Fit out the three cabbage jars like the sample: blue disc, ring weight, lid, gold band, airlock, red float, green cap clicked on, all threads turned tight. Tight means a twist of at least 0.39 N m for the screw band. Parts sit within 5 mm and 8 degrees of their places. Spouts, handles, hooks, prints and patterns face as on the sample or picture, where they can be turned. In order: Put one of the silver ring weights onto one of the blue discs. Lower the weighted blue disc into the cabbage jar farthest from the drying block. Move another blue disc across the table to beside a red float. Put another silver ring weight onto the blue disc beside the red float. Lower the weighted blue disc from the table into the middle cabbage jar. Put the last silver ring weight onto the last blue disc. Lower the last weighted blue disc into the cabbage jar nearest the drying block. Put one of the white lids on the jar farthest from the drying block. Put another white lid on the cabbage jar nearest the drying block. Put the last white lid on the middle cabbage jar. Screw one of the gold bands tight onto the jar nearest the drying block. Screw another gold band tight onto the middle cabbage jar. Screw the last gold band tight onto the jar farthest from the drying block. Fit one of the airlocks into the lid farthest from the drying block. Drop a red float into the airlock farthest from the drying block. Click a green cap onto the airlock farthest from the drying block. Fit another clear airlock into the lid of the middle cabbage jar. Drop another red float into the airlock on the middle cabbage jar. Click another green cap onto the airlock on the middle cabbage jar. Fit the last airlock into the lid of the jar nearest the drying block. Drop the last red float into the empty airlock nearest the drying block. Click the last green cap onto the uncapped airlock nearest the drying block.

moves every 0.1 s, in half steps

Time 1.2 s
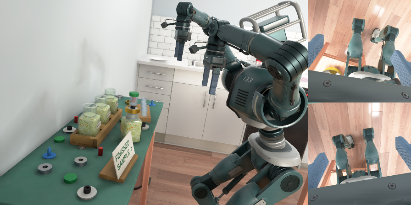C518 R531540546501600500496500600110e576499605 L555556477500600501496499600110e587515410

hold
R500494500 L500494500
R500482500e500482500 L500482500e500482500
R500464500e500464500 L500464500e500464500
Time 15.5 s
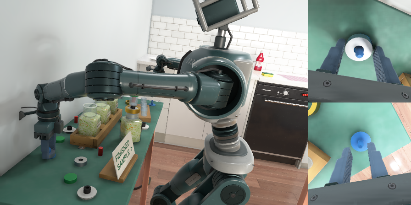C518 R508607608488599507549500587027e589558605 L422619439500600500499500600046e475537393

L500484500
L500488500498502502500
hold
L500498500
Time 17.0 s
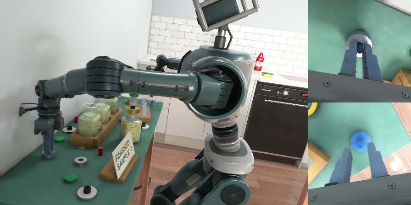C518 R508607608488599507549500587027e589558605 L422616439499600499500501600011e475536392

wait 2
L500488500
L502472500
L505446508
L511424517e506458498
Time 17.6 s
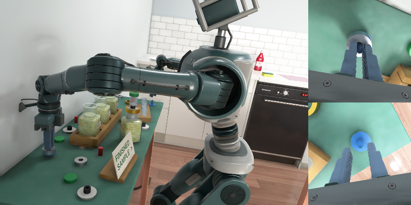C518 R508607608488599507549500587027e589558605 L422611439499600499500501600011e476533391

L520410532e508450503
L529408542e508450507
L536412553e507454513
L540414559e504454520
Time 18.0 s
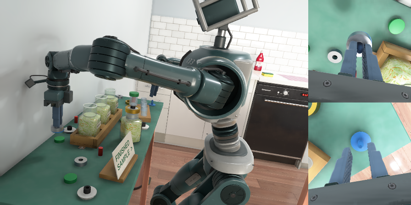C518 R508607608488599507549500587027e589558605 L427592447499600500500500600011e477523393

L545422564e504458524
L547426568e504458528
L549434572e503462534
L551440574502500498500e501464540
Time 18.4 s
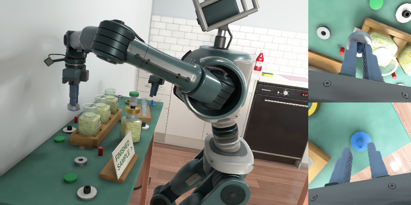C518 R508607608488599507549500587027e589558605 L437577461499600500499500600011e478514399

L549456572e501472540
L543474563e499480538
L529500542
L514512521
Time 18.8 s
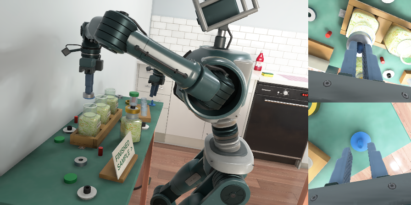C518 R508607608488599507549500587027e589558605 L446571474499600500500500600011e478510406

L504514506
hold
hold
L500500500
L500502500
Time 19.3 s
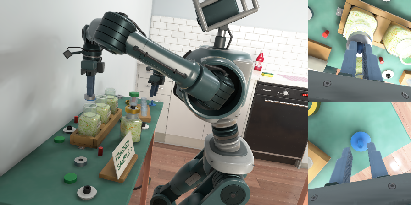C518 R508607608488599507549500587027e589558605 L446573475500600501499499600011e477510407

L500510500500500502500
L502520500
L502530500
L500538502
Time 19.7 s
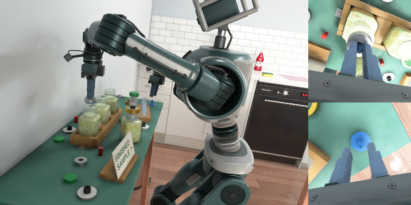C518 R508607608488599507549500587027e589558605 L446577475499600500499500600011e477512407

L500540500
L500538500
L500534500
L498532500
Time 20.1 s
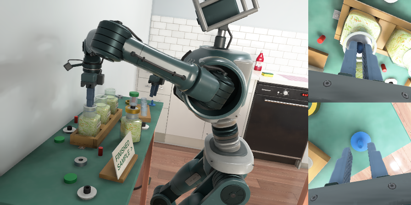C518 R508607608488599507549500587027e589558605 L446585475499600500500500600011e475516407

L500524500
L500514500
L500504500500500502500
hold
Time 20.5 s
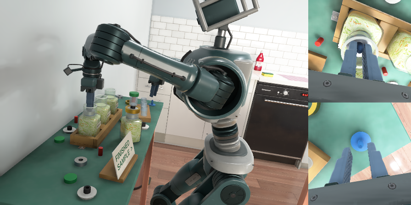C518 R508607608488599507549500587027e589558605 L446588475498600500499500600011e474517407

L500502500
hold
L500502500500500500510
L500502500500500500505
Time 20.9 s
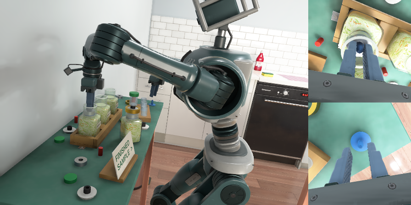C518 R508607608488599507549500587027e589558605 L446588475498600500499500600017e475517407

hold
hold
hold
hold
R500510500 L500488500
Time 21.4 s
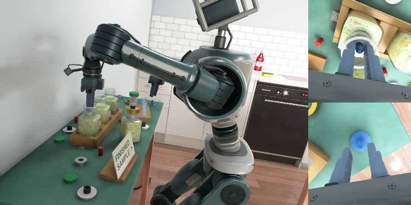C518 R508607608488599507549500587027e589558605 L446588475498600500499500600016e474517407

R502522500502500502500 L500474500e506482502
R502534500e502488500 L500456498
R502540500e502482502 L501450492500500500524
R500532500e498482504 L503458464500502500500
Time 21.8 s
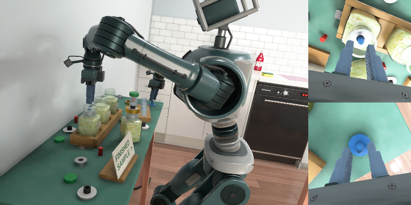C518 R508615608488599507549500587027e590556606 L446580474498600500500500600026e476513406

R500518500500500500482e498486504 L505474434500506498500
L509490406498508498500
L510502394498510498500
L512512391500510498500
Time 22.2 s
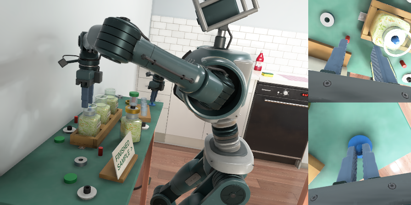C518 R508616608488599507549500587011e590554606 L448578455499600500506500600040e482513391

R500500500500500500496 L510518392500510500500e543518411
R500500500500500500496 L509528402498508500500e542520423
R500500500500500500504 L508532416498508498500e537522439
L506532444
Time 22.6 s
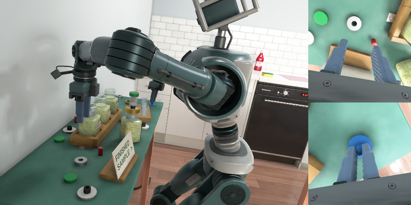C518 R508616608488599507549500587011e590554606 L451584435500600500512500599040e490518374

L502524470
L501516490
hold
L500500500
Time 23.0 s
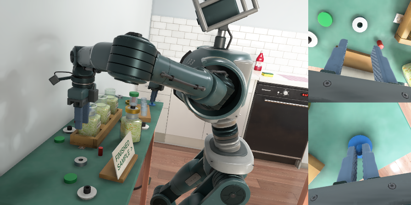C518 R508616608488599507549500587011e590554606 L451587433500600500512500599040e492520372

hold
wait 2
R500488500
R500474498
R497450490
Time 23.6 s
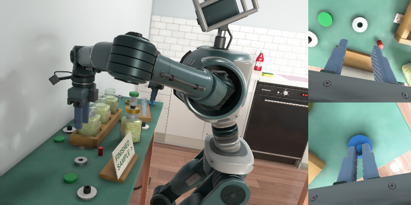C518 R508613608488599507549500587011e590554606 L451586433500600500512500599040e492520372

R492432475
R486426451
R479434428e463488515
R475448412e450480520
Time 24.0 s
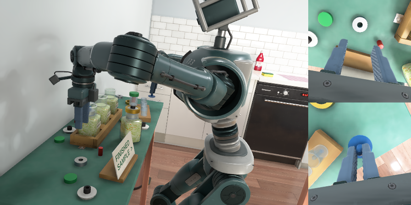C518 R505599598487599507549500587011e586552608 L451586433500600500512500599040e492520372

R471462404e436470521
R472474398e424462520
R470480397
R472490396
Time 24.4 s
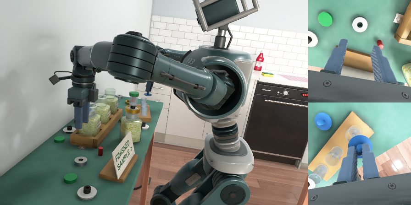C518 R499593578488599508549499587011e571544612 L451586433500600500512500599040e492519372

R470494395
R470498395
R470502393
R470508393e372444466
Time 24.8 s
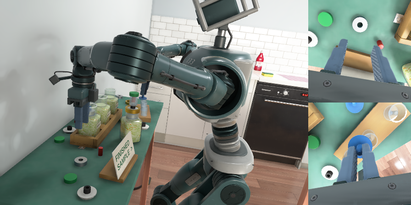C518 R494592556488599508549499587011e547532611 L451586433500600500512500599040e492519372

R470514395e371450452
R468518397
R468526397
R469536401
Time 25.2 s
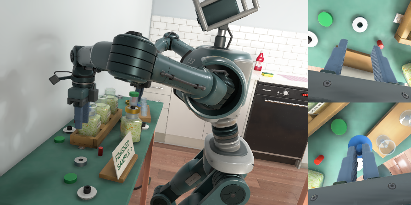C518 R488596534488599508549499587011e520524599 L451586433500600500512500599040e492519372

R471544408e401504424
R477556428e423514432
R484564453e446528450
R492556477
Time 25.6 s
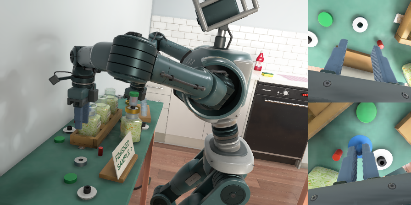C518 R484607519488599507549499587011e503527584 L451587433500600500512500599040e492519372

R496538494
R498518500
hold
hold
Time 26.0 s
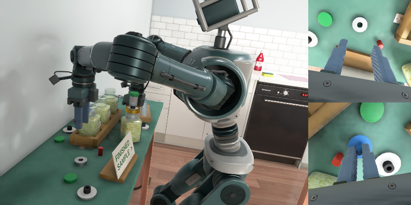C518 R483613518488599507549500587011e501530583 L451586433500600500512500599040e492519372

hold
R500508502
R502516500
R502518500
R500512500
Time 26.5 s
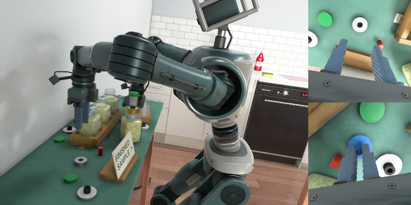C518 R483615518488599507549500587011e500532583 L451586433500600500512500599040e492519372

R500506500
hold
hold
R500500500500500500510
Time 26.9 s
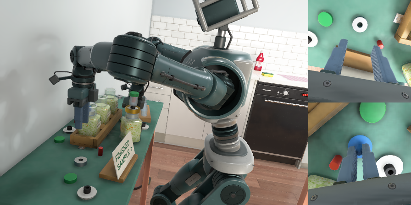C518 R483616518488599507549500587011e500532583 L451586433500600500512500599040e492519372

hold
hold
hold
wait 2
R500488500 L500502500
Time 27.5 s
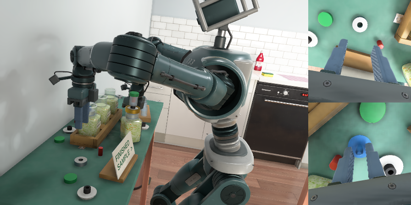C518 R483616518488599507549500587021e500532583 L451586433500600500512500599040e492519372

R500470502 L500506500500500500515
R497444510 L500522500
R494424522500502498535 L500542500
R488420549498504498500 L500568500500502502500
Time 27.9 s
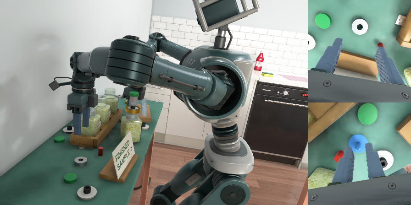C518 R482603521488599507550500587025e504527586 L451593433500600500512500599055e491521372

R482430575498506498500 L500584500
R479444593498506496500e581486564 L500586500
R476458602498506496500e580494554 L498576500502500500500
R474470606498508496500 L500554500
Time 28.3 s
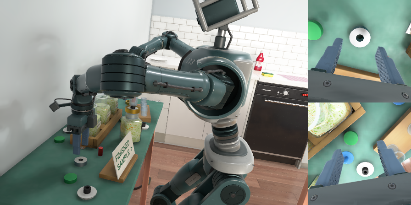C518 R478592540491599505554500584056e520524599 L451610433500600500513500599055e488528373

R474478608498508496500 L500532502
R474484610498508496500 L500514502
R474490610500508498500 L500506500
R472494610500508498500
